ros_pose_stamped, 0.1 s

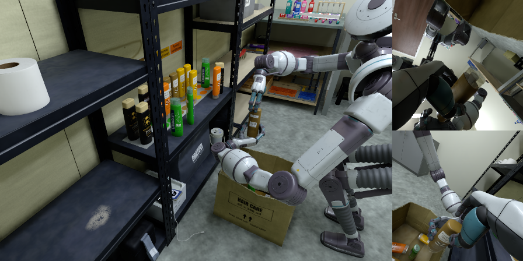R 617 -4 688, -1 19 -98, -1 98 19, 56, tips 21 20 153, 30 96 155, 5 96 155. L 615 1 567, 3 -91 41, 100 3 0, 56, tips 21 -19 153, 30 -95 154, 6 -96 154. Base. Camera 350 1212 1339, 38 -74 -55, -89 -46 0
right_pose: {position: {x: 0.6175, y: -0.0045, z: 0.6876}, orientation: {x: 0.008, y: -0.995, z: -0.096, w: 0.003}}
right_gripper: {position: 0.0557}
right_thumb: {thumb_x: 0.0213, thumb_y: 0.0201, thumb_z: 0.1532}
right_index: {index_x: 0.0302, index_y: 0.0962, index_z: 0.1549}
right_middle: {middle_x: 0.0055, middle_y: 0.0962, middle_z: 0.1545}
left_pose: {position: {x: 0.6150, y: 0.0010, z: 0.5670}, orientation: {x: 0.379, y: 0.391, z: -0.585, w: 0.601}}
left_gripper: {position: 0.0561}
left_thumb: {thumb_x: 0.0214, thumb_y: -0.0190, thumb_z: 0.1531}
left_index: {index_x: 0.0303, index_y: -0.0950, index_z: 0.1545}
left_middle: {middle_x: 0.0064, middle_y: -0.0961, middle_z: 0.1545}
base: {forward: 0.0000, left: 0.0000, turn_left: 0.000}

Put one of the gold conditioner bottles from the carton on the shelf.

right_pose: {position: {x: 0.6165, y: -0.0037, z: 0.6701}, orientation: {x: 0.008, y: -0.995, z: -0.095, w: 0.002}}
right_gripper: {position: 0.0456}
right_thumb: {thumb_x: 0.0213, thumb_y: 0.0271, thumb_z: 0.1527}
right_index: {index_x: 0.0302, index_y: 0.0906, index_z: 0.1544}
right_middle: {middle_x: 0.0055, middle_y: 0.0927, middle_z: 0.1545}
left_pose: {position: {x: 0.6148, y: 0.0009, z: 0.5679}, orientation: {x: 0.378, y: 0.391, z: -0.585, w: 0.601}}
left_gripper: {position: 0.0413}
left_thumb: {thumb_x: 0.0216, thumb_y: -0.0512, thumb_z: 0.1461}
left_index: {index_x: 0.0296, index_y: -0.0753, index_z: 0.1505}
left_middle: {middle_x: 0.0066, middle_y: -0.0841, middle_z: 0.1516}
